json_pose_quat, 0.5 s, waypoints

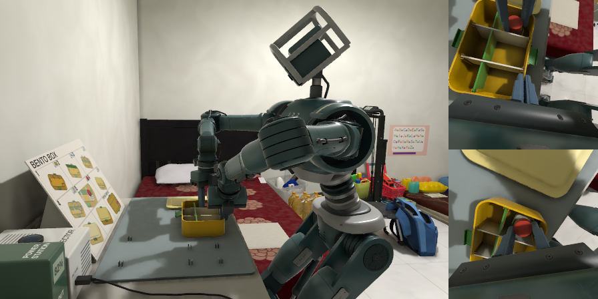R 368 -71 54, 0 0 -100, -82 -57 0, 35. L 326 55 57, 1 -60 -80, -100 -1 0, 2. Base. Camera 451 1020 422, -13 -98 -16, -99 13 1
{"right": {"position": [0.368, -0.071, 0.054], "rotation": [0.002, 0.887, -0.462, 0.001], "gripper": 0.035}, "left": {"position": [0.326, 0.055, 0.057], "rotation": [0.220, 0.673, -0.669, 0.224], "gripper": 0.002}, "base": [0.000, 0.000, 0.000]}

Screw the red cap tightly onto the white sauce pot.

{"right": {"position": [0.368, -0.072, 0.051], "rotation": [0.001, 0.514, -0.858, 0.003], "gripper": 0.029}, "left": {"rotation": [0.220, 0.673, -0.669, 0.223], "gripper": 0.000}}
